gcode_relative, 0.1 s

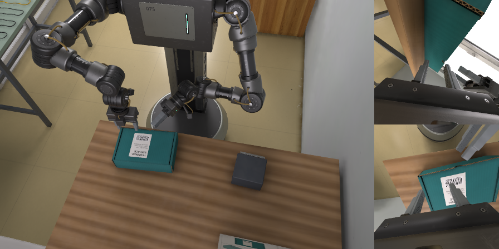R 487 -114 137, 1 0 -100, -7 100 0, 62. L 411 -27 64, 74 -58 -33, 42 3 91, 38. Base. Camera 1086 312 1239, -50 -14 -85, -20 98 -5

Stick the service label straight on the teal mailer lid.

T1 G91 G1 X1.5 Y-21.4 Z6.5 A0.0 B0.0 C0.0 S69.9
T2 G91 G1 X-2.2 Y17.7 Z7.2 A-0.6 B-0.1 C-1.0 S69.6
